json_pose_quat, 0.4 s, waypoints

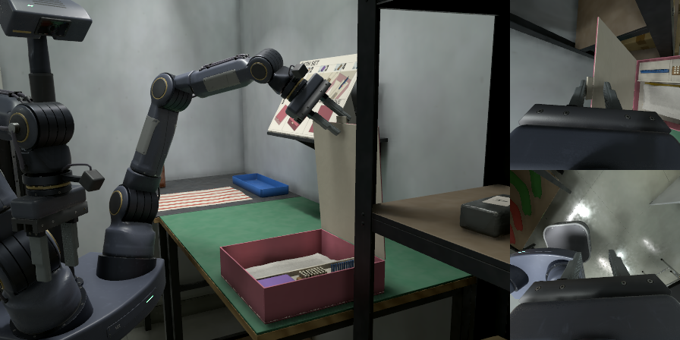R 256 -321 995, 0 0 -100, 0 -100 0, 51. L 644 186 1177, 78 8 -62, -53 -46 -72, 32. Base. Camera 755 -854 1262, -29 94 -18, 96 29 -3
{"right": {"position": [0.256, -0.321, 0.995], "rotation": [0.000, -1.000, 0.000, 0.002], "gripper": 0.051}, "left": {"position": [0.644, 0.186, 1.177], "rotation": [0.256, -0.779, 0.453, -0.351], "gripper": 0.032}, "base": [0.000, 0.000, 0.000]}

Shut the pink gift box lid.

{"right": {"rotation": [0.000, -1.000, 0.000, 0.001]}, "left": {"position": [0.572, 0.124, 1.156], "rotation": [0.285, -0.793, 0.438, -0.312], "gripper": 0.028}}
